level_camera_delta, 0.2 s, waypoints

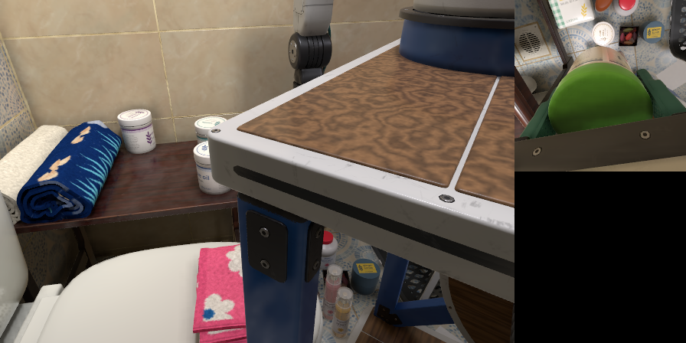R 114 366 784, 0 100 0, 99 0 14, 84. Camera 902, -1 50 86, 100 3 0

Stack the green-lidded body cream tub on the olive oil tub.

R485448495500500500490
